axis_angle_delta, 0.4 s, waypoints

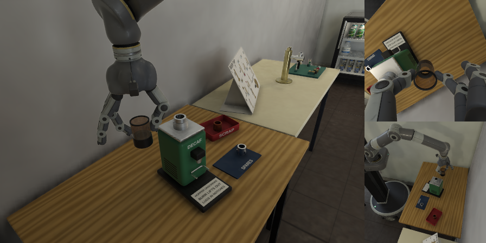R 738 -135 230, 0 0 -100, 84 55 0, 42, tips 0 -34 175, 30 95 176, 0 31 177, -30 98 176. Camera 420 292 544, 36 -78 -51, -92 -39 -6

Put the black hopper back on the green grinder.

position: -3.4 -4.2 6.1; rotation: 0.01 0.01 1.00 26.3; gripper: 2.7; thumb: 0.0 2.9 -1.1; index: 0.0 0.0 0.0; middle: 0.0 -4.4 -1.9; ring: 0.0 0.0 0.0
